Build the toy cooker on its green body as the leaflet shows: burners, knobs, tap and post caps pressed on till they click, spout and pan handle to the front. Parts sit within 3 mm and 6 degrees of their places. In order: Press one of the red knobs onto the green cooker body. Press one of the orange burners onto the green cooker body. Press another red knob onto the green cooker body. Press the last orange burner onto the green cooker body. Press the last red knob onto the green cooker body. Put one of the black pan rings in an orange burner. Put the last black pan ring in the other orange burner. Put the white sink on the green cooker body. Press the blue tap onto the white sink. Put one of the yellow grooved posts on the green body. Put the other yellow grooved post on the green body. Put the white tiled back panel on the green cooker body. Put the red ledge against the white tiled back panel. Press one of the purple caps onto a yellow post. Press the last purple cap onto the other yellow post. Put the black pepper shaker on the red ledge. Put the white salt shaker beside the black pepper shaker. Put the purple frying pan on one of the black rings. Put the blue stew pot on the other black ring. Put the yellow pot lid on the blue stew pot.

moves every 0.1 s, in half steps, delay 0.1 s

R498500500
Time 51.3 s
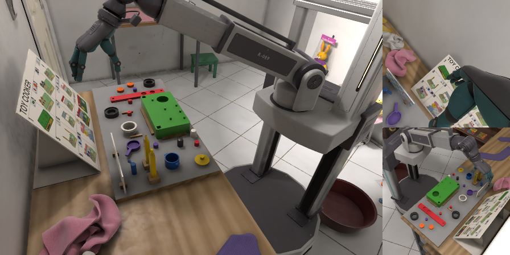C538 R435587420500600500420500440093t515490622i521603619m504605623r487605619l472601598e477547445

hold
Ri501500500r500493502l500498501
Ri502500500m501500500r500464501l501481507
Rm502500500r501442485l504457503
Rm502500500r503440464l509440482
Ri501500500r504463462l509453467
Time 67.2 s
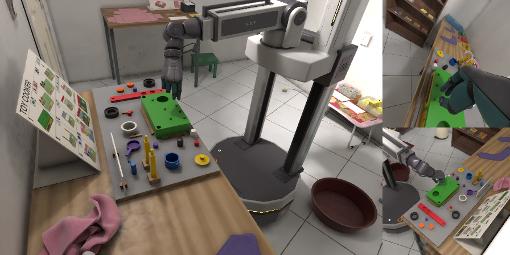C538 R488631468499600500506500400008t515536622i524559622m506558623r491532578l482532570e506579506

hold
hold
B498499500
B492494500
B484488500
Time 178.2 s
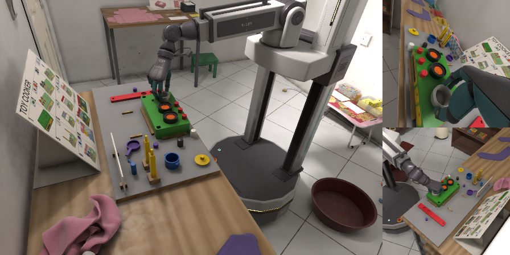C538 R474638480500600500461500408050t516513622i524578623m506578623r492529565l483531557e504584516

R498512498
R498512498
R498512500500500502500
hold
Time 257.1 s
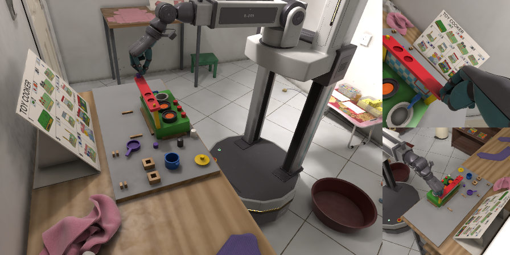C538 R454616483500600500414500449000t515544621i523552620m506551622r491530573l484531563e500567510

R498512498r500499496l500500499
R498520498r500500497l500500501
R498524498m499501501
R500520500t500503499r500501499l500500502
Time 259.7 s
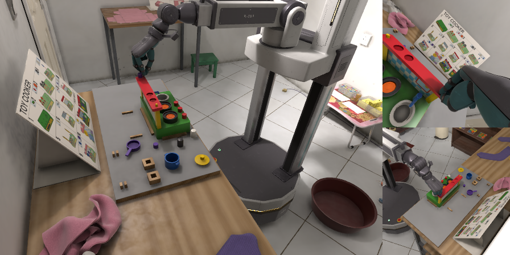C538 R456616484500600500414500449000t515543621i524552620m506551622r492530571l483531563e502568511

R504500500
R504500500
R502500500
R502502502
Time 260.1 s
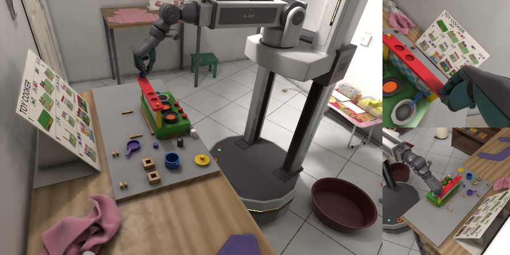C538 R458616485500600500414500449000t515543621i524552620m506551622r492530571l483531563e503568511

R504502502
R504500502t500503499
R504500502
R504500502
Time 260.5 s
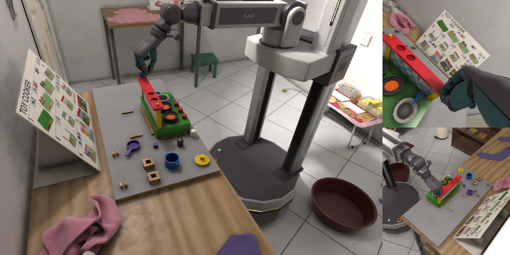C538 R459616485500600500414500449000t515543621i524552620m506551622r492530571l483531563e504568512

hold
hold
hold
R490486498
R482470496
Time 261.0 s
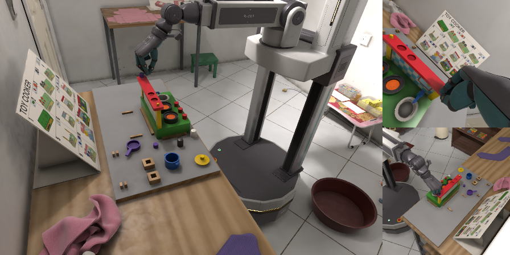C538 R459616485500600500414500449000t515543621i524552620m506551622r492530571l483531563e504568512

R474468492m500499500
R470478490
R478488494
R490496498m500499499
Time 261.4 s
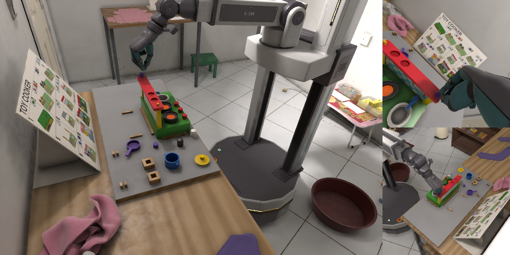C538 R455611484500600500414500449000t515543621i524552620m506551623r492530571l483531563e500563510

hold
Rt500504499
hold
Rt511503500i502511503m500504502r499500500
Rt533519491i506542501m502531507r498504516l500500506
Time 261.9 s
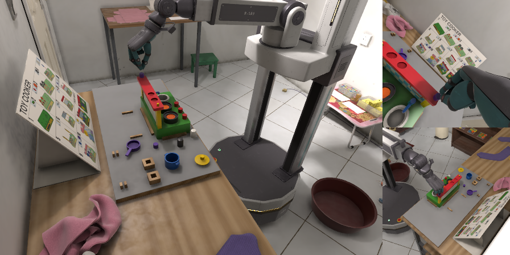C538 R454610484500600500414500449000t516544622i524553621m506552622r492530571l483531563e499563510

Rt544532479i506569487m501564499r494542545l494514528
Rt534542466i501569472m499581480r492590535l484550538
Rt507544460i499545471m497560474r493600503l476579515
Rt493531471i497520482m497532478r497566482l481569492
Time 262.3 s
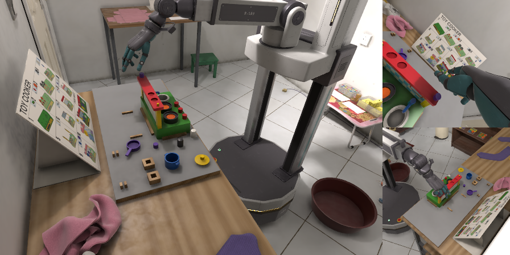C538 R454610484500600500414500449032t565581595i529628605m507627617r485594618l471561601e499563510

Rt494515485i498503497m498509492r499523485l492533487
Rt497502499i495489511m499497503r500507493l498508494
Rt499486510i491462525m499464520r500485511l500497502
Rt490472513i491434525m500418511r503438518l505472513
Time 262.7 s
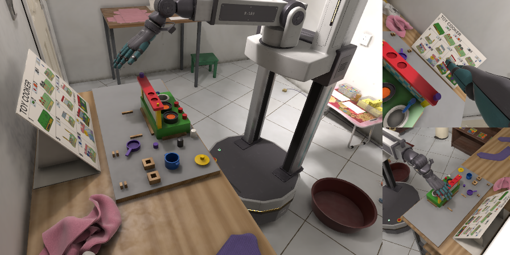C538 R454610484500600500414500449019t557602576i524631602m504641607r483636598l458612589e499563510

Rt479460508i495429512m502406483r506409498l516436504
Rt469456495i499453501m502436470r507420471l519430484
Rt478470493l512451470
Rt486482495i500495499m501494492l507482480
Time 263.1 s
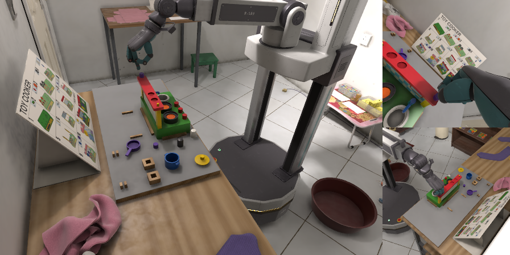C538 R454610484500600500414500449000t531556584i517556621m505542598r489540595l473541589e499563510

Ri500498499m501495492r502496492l505496493
Ri500497499m501496493r501497492l502499495
R504508500t498499499i501496499
R510516502502500498500i501496499
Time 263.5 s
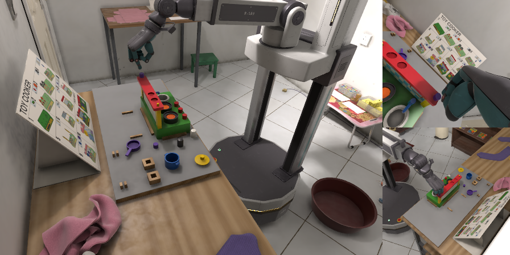C538 R454610484500600500414500449000t522545581i517553620m506537589r491532580l480532573e499563510

Ri500498499
hold
hold
R498504500i500498499
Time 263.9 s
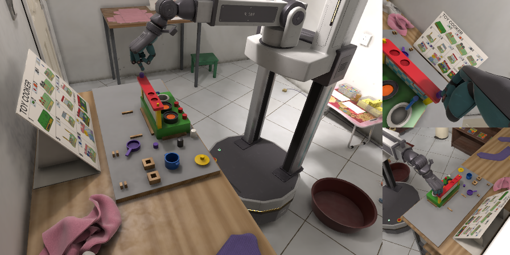C538 R455612484500600501414501449000t521545580i518550619m506537589r491531578l481532571e500564510

R496508500
R492510498500500502500
R492510498i500499500
R496512498
